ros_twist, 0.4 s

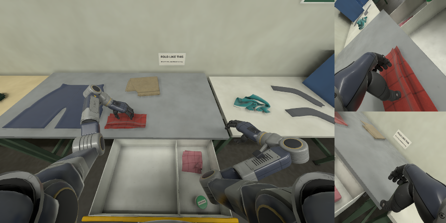R 407 -349 952, 28 13 -95, 86 40 31, 60, tips 15 10 124, 21 84 125, 4 85 125, -13 85 122, -28 87 110. L 559 285 894, 0 -2 -100, 0 100 -2, 71, tips 15 -4 124, 21 -90 125, 4 -90 125, -13 -91 121, -27 -92 108. Base. Head 0 50. Camera 111 0 1493, 64 0 -77, 0 -100 0

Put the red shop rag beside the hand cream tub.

right_twist: {linear: {x: 0.000, y: 0.001, z: 0.000}, angular: {x: 0.00, y: 0.00, z: 0.00}}
right_gripper: {position: 0.060}
right_thumb: {thumb_x: 0.000, thumb_y: 0.000, thumb_z: 0.000}
right_index: {index_x: 0.000, index_y: 0.000, index_z: 0.000}
right_middle: {middle_x: 0.000, middle_y: 0.000, middle_z: 0.000}
right_ring: {ring_x: 0.000, ring_y: 0.000, ring_z: 0.000}
right_little: {little_x: 0.000, little_y: 0.000, little_z: 0.000}
left_twist: {linear: {x: 0.017, y: 0.003, z: -0.054}, angular: {x: 0.00, y: 0.00, z: 0.00}}
left_gripper: {position: 0.071}
left_thumb: {thumb_x: 0.000, thumb_y: 0.000, thumb_z: 0.000}
left_index: {index_x: 0.000, index_y: 0.000, index_z: 0.000}
left_middle: {middle_x: 0.000, middle_y: 0.000, middle_z: 0.000}
left_ring: {ring_x: 0.000, ring_y: 0.000, ring_z: 0.000}
left_little: {little_x: 0.000, little_y: 0.000, little_z: 0.000}
cmd_vel: {linear: {x: 0.000, y: 0.000}, angular: {z: 0.000}}
head: {pan: 0.00, tilt: 0.00}
